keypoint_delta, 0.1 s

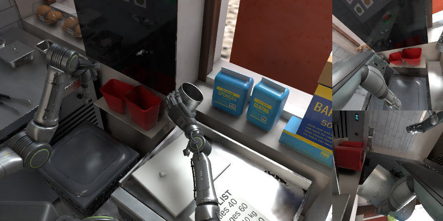R 67 902 941, 23 21 95, -84 -45 30, 101, tips 19 -3 148, 25 115 150, 4 116 149, -15 114 145, -33 113 127. L -298 734 861, 0 100 0, -1 0 -100, 114, tips 18 13 147, 25 -124 148, 5 -124 149, -15 -125 145, -33 -123 122. Camera 1884, 0 70 71, 100 1 0

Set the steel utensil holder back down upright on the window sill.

R504520559528418495535507498t499525502i500483502m500495500r500497500l500501500 L500500500500500500500500500
